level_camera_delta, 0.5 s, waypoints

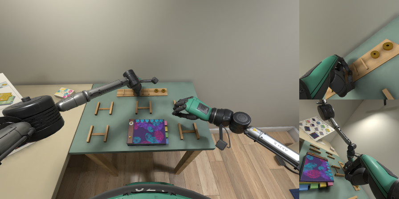R 112 456 302, -54 77 34, -66 -64 40, 0, tips 15 41 124, 22 51 125, 4 50 125, -13 51 122, -27 53 109. L -66 556 515, -1 100 -1, 3 0 -100, 5, tips 18 -32 106, 19 -61 107, 7 -44 71, -9 -40 63, -21 -39 57. Base. Head 0 48. Camera 565, 0 77 64, 100 0 0

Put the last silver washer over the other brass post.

R500500500500501500500t501504499i499496498m500499500r500501500l500500500 L495454452500517500495t500497499i500504499m500500495r499499495l500499496 B500500500 E499500
